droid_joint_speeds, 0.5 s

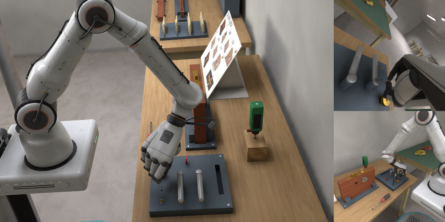R joints -13 33 116 -49 84 118, 414 -17 72, -25 3 -97, -45 -89 9, 0, tips 24 52 154, 26 78 157, 9 62 96, -14 59 86, -31 57 77. Torso joints 567. Base. Camera 503 -978 1021, -4 82 -57, 100 0 -8

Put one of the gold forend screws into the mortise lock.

[-0.55, -0.22, -0.18, -0.18, 0.25, -0.47, 1.00, 0.000, 0.000, 0.000, 0.000, 0.000, 0.000, 0.000, 0.000, 0.000, 0.000, 0.000, 0.000, 0.000, 0.000, 0.000, 0.000, 0.000, 0.000, 0.000]
